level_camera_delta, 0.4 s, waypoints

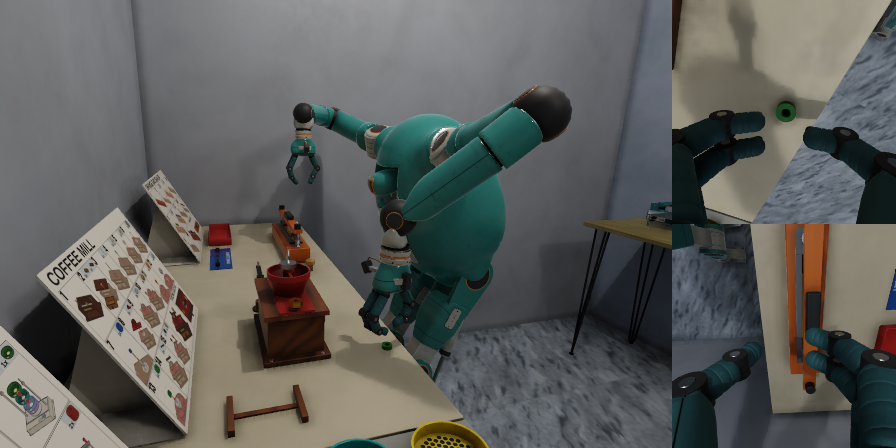R -118 187 1433, -1 100 0, -96 -1 -29, 38, tips 0 -28 145, 12 27 146, -12 27 146. L 114 401 731, -4 100 -3, 78 5 62, 29, tips 0 24 129, 12 -23 130, -12 -23 130. Base. Camera 442, 0 24 97, 100 -2 0

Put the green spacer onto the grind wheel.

R500500500500500500501t500501500i500500500m500500500 L499543500500499500502t500501500i500499500m500499500
